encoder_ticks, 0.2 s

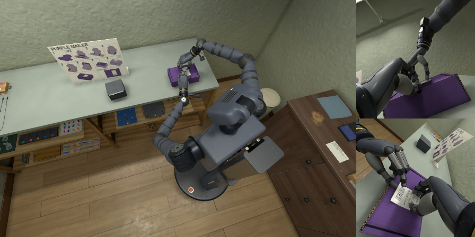R joints 92 42 -95 69 120 -59 -49, 640 -205 881, 1 1 -100, 38 92 1, 27, tips 16 27 124, 21 68 125, 4 69 125, -13 70 121, -28 72 109. L joints 38 6 -65 92 124 33 -84, 581 -172 890, 70 -58 -42, -44 12 -89, 8, tips 15 -30 125, 16 -62 125, 6 -43 74, -10 -40 66, -21 -39 60. Torso joints 582. Base. Camera -47 344 1810, 35 -26 -90, -56 -83 2
3093,2527,967,2834,3413,1372,1492,27,16,27,124,21,68,125,4,69,125,-13,70,121,-28,72,109,2481,2120,1309,3089,3463,2429,1097,8,15,-30,125,16,-62,125,6,-43,74,-10,-40,66,-21,-39,60,582,0,0,2048

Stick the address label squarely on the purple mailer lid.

3083,2524,963,2825,3413,1371,1483,41,14,16,126,22,72,126,4,72,126,-13,70,122,-28,72,109,2476,2128,1308,3101,3467,2432,1094,6,15,-32,125,16,-62,125,6,-43,74,-10,-40,66,-21,-39,60,582,0,0,2048
